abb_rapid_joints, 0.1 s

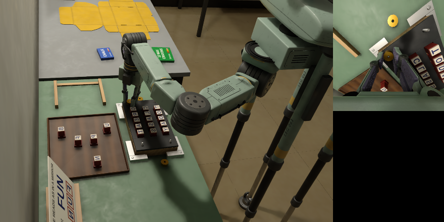R joints -36 93 85 118 84 93 45, 619 -166 58, 0 0 -100, -80 61 0, 23. Torso joints 618. Base. Camera 881 838 879, -30 -71 -63, -95 28 14
MoveAbsJ [-36.3,93.4,84.6,118.2,84.3,93.3,45.1], vmax, fine, tool0;
g_MoveTo 23.5;
Set_torso [617.8];
Set_base [0.0,0.0,0.0];

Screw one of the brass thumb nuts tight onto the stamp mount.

MoveAbsJ [-36.4,93.6,84.7,118.3,84.2,93.0,40.6], vmax, fine, tool0;
g_MoveTo 18.0;
Set_base [-0.1,-0.1,0.0];
